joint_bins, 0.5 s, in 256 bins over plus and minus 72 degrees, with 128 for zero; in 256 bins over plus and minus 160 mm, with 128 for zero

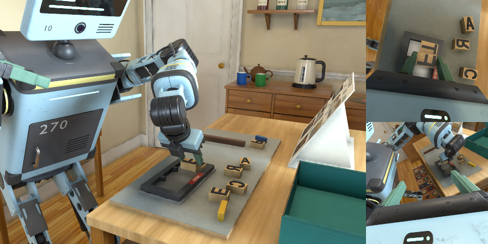R joints 94 57 -16 107 -47 88 -22, 415 -236 330, -1 91 -41, 100 -3 -9, 110. L joints 141 3 -121 72 -71 104 162, 540 126 70, -14 58 -81, 97 22 0, 47. Torso joints 358. Base. Camera 1055 -506 426, -62 72 -29, 76 66 1

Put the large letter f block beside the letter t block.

128 128 128 128 128 128 128 255 125 128 127 128 126 125 129 83 128 128 128 128
